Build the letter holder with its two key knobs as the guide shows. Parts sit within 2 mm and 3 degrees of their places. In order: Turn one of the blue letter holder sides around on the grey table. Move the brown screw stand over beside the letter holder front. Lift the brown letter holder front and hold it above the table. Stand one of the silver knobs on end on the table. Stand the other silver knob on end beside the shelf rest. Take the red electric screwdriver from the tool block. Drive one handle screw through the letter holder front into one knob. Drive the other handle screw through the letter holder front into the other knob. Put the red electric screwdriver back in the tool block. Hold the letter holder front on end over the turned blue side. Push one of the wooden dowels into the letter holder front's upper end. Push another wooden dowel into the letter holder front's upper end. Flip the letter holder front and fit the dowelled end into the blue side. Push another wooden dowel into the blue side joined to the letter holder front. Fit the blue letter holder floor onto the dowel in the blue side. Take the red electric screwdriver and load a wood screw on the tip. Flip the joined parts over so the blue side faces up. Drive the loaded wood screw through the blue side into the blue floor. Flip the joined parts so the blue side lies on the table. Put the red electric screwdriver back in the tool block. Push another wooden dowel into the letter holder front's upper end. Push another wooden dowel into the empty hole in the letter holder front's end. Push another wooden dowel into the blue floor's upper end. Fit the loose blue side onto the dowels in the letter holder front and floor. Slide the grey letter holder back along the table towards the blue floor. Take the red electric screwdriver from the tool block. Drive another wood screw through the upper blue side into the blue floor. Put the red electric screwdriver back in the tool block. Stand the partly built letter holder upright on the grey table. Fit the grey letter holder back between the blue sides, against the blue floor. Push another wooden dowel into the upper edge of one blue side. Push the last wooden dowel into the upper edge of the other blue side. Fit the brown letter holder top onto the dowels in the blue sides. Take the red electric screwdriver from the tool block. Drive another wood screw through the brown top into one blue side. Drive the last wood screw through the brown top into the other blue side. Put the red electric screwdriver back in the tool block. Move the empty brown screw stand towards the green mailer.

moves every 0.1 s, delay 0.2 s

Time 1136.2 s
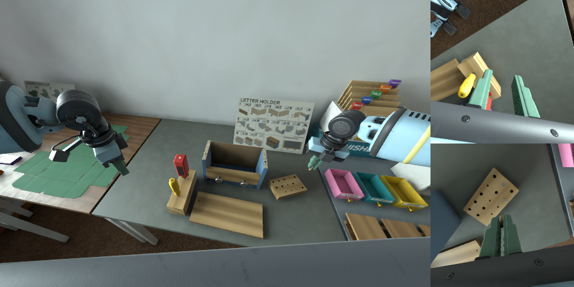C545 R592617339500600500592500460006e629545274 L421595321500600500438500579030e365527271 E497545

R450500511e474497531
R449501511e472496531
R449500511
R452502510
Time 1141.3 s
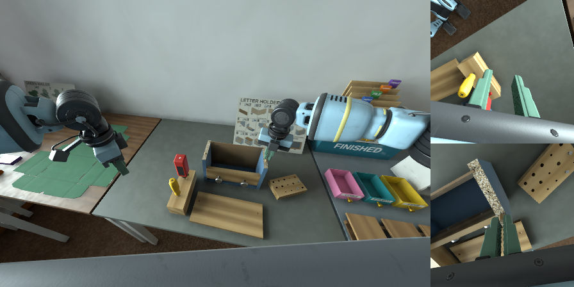C545 R550616348500600500592500460000e606544299 L421595322500600500438500579030e365527270 E497545

R500504500
R500508500
R500510500
R500511500
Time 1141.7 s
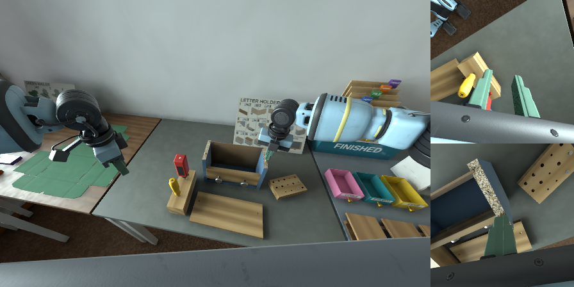C545 R550616348500600500592500460000e606544299 L421595322500600500438500579030e365527270 E497545

R500515499
R500517499499500500500
R500518499
R500519499
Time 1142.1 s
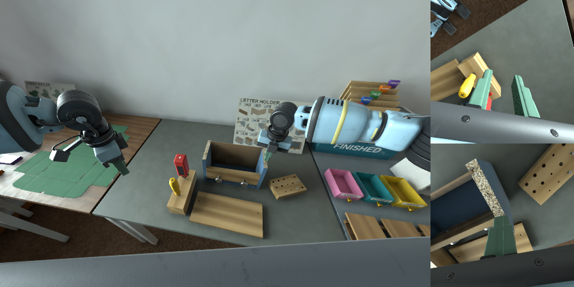C544 R550619349500600500592500460000e606546300 L421595322500600500438500579030e365527271 E497545

hold
R500519499
hold
hold
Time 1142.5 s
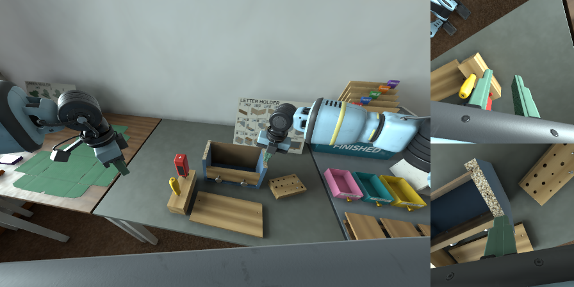C544 R550620350500600501592500460000e605547300 L421596322500600500438500579030e365527272 E497545

R501506499
R499493498e502493499
R493483491501498500500e503487498
R486476481502496500540
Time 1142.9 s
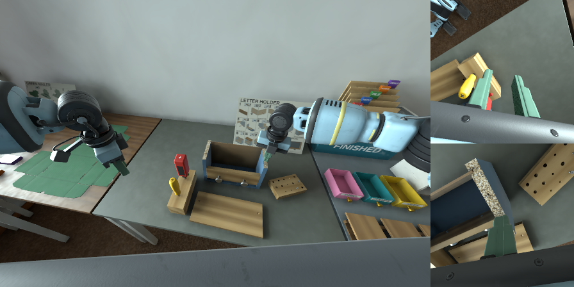C544 R550620349500600500592500460000e605547300 L421596322500600500438500579030e365527271 E497545

R478486468501494500540
R471497460501493500540
R467501457501492499540
R467502457501491499540
